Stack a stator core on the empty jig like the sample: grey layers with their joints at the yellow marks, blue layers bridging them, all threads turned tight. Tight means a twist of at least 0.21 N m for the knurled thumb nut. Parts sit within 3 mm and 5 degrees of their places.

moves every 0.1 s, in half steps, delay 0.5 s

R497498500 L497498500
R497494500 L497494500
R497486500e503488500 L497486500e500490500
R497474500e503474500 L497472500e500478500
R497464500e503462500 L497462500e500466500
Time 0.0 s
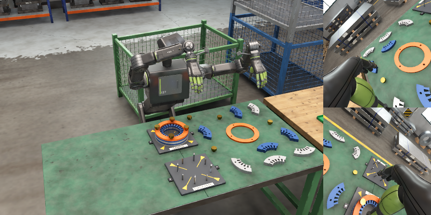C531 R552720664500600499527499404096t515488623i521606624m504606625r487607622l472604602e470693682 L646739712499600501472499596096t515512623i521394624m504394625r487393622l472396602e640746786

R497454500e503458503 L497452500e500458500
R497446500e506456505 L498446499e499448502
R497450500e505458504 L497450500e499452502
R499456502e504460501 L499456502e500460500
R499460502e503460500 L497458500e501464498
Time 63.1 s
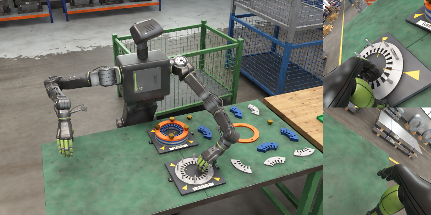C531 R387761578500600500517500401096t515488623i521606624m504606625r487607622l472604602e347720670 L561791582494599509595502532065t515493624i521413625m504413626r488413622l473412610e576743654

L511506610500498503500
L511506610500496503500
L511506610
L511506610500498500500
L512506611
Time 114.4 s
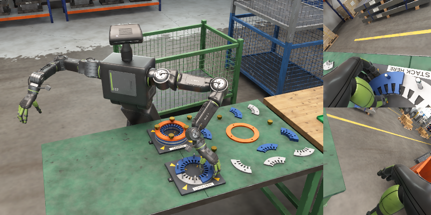C531 R313761649500600500451500413096t515488623i521606624m504606625r487607622l472604602e338720746 L561793566496599490410500543042t515482624i521425625m504425626r487428621l472429609e578708636

Lt500503500i500496500m500495500r500495500l500495500
Lt500508500i500491500m500491500r500489500l500485500
L500498500t500507500i500493500
Lt500503500i500497500m500497500
hold
L500498500m500500499r501499500
Lm500500499
L498488499
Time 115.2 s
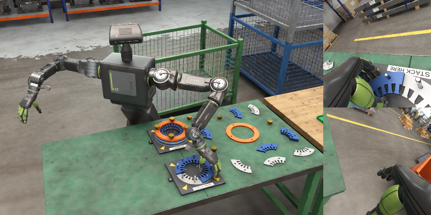C531 R313761650500600499451499413096t515488623i521606624m504606625r487607622l472604602e338720746 L561793566496599490410500543056t515489625i521418626m504418626r487420621l472418609e578708636

L498470499
L500454500
L502444501
L499446502
L500456500
L498472499
L501488498
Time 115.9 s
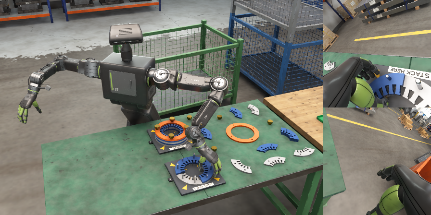C531 R313761649500600500451500413096t515488623i521606624m504606625r487607622l472604602e338720746 L561789566496599490410500543059t515490625i521417626m504416625r488416621l472414609e579706638

hold
hold
hold
B499502501
B494509505
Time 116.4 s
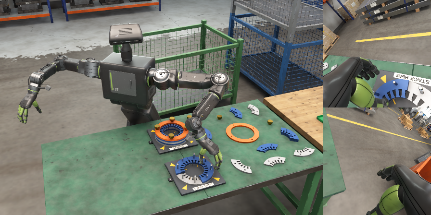C531 R313761650500600499451499413096t515488623i521606624m504606625r487607622l472604602e338720746 L561778566496599490410500543059t515490625i521417626m504416625r488416621l472414609e580704642

B488518510
B482527515
B477535519
B472543523
B469548525
